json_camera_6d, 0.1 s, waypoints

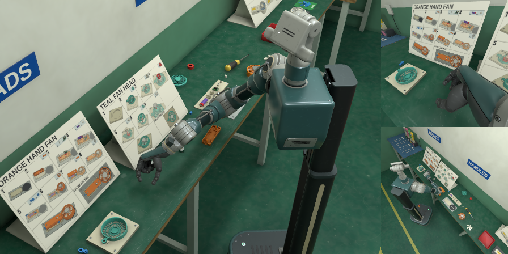R -161 194 1687, -18 98 10, -95 -19 23, 24, tips 15 19 124, 16 71 125, 6 43 74, -10 40 66, -21 39 59. Base. Camera 1337, 0 -75 -66
{"arm": {"position": [-0.161, 0.194, 1.687], "rotation": [-0.245, 0.053, -0.968, -0.953, -0.195, 0.230], "gripper": 0.024, "thumb": [0.015, 0.019, 0.124], "index": [0.016, 0.071, 0.125], "middle": [0.006, 0.043, 0.074], "ring": [-0.010, 0.040, 0.066], "little": [-0.021, 0.039, 0.059]}, "base": [0.000, 0.000, 0.000]}

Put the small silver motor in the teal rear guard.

{"arm": {"position": [-0.137, 0.170, 1.718], "rotation": [-0.331, 0.039, -0.943, -0.916, -0.254, 0.311], "gripper": 0.011, "thumb": [0.016, 0.031, 0.122], "index": [0.017, 0.061, 0.123], "middle": [0.006, 0.043, 0.073], "ring": [-0.010, 0.039, 0.065], "little": [-0.021, 0.039, 0.058]}, "base": [0.000, 0.000, 0.000]}
